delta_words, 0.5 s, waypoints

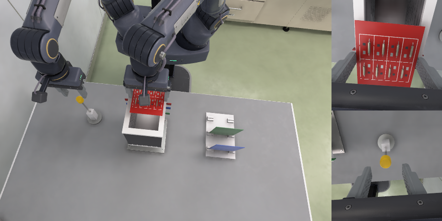R -266 583 300, 0 100 1, -100 0 9, 50. L -29 554 283, 0 100 0, -100 0 9, 99. Base. Camera 1665, 4 92 39, 100 -4 0

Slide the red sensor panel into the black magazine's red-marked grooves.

R down 10 near 5 tipaway 0 L left 6 down 11 near 6 tipaway 0 close 5
